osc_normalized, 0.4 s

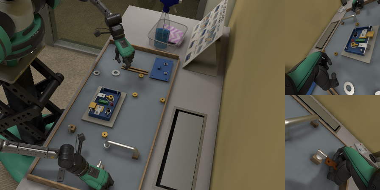R 545 -382 757, 0 0 -100, 99 10 0, 9, tips 18 29 106, 18 63 108, 6 44 68, -10 40 60, -21 39 55. L 440 191 861, -1 0 -100, -82 58 1, 16, tips 17 -25 107, 17 -69 108, 6 -43 74, -10 -40 66, -22 -39 59. Base. Camera 766 -883 1838, -13 68 -72, 96 27 8

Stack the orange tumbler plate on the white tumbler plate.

[-0.017, 0.041, 0.258, 0.000, 0.000, 0.000, 1.00, 0.000, 0.000, 0.000, 0.000, 0.000, 0.000, 0.000, 0.000, -0.012, 0.000, 0.006, -0.004, -0.001, 0.007, -0.013, 0.000, 0.000, 0.000, 0.000, 0.000, 0.000, 0.66, 0.000, 0.000, 0.000, 0.000, 0.000, 0.000, 0.000, 0.000, 0.000, 0.000, 0.000, 0.000, 0.000, 0.000, 0.000, 0.000, 0.000, 0.000]
